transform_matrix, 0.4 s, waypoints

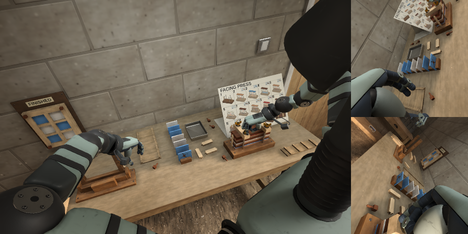R 417 -305 166, 13 17 -98, 59 78 21, 0, tips 18 37 68, 15 38 104, 5 37 62, -8 34 55. L 509 209 274, 1 0 -100, -54 84 0, 41, tips 13 -12 105, 20 -66 105, 5 -66 105, -8 -34 55. Base. Camera 30 254 779, 71 -35 -61, -52 -85 -12
right matrix: -0.799 0.587 0.131 0.417 0.601 0.782 0.166 -0.305 -0.005 0.211 -0.977 0.166; gripper: 0.000; thumb: 0.018 0.037 0.068; index: 0.015 0.038 0.104; middle: 0.005 0.037 0.062; ring: -0.008 0.034 0.055
left matrix: -0.844 -0.536 0.006 0.509 -0.536 0.844 0.001 0.209 -0.005 -0.003 -1.000 0.274; gripper: 0.041; thumb: 0.013 -0.012 0.105; index: 0.020 -0.066 0.105; middle: 0.005 -0.066 0.105; ring: -0.008 -0.034 0.055
base: 0.000 0.000 0.000

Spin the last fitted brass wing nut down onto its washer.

right matrix: -0.800 0.585 0.131 0.449 0.600 0.783 0.165 -0.310 -0.006 0.211 -0.978 0.165; thumb: 0.018 0.038 0.068; index: 0.014 0.039 0.104; middle: 0.005 0.036 0.063
left matrix: -0.845 -0.536 0.005 0.511 -0.536 0.845 -0.001 0.211 -0.004 -0.004 -1.000 0.273; index: 0.020 -0.067 0.105; middle: 0.005 -0.067 0.105
base: 0.000 0.000 0.001
